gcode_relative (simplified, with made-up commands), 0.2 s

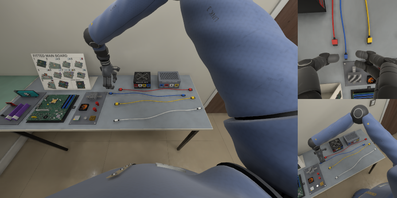R 720 276 914, -4 1 -100, -99 12 4, 41, tips 0 -33 159, 15 30 160, -15 31 160. Base. Camera 134 -1 1448, 63 -1 -77, -1 -100 0

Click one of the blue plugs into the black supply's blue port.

G91 G1 X4.8 Y12.8 Z-21.1 A0.0 B0.0 C2.5 S40.9
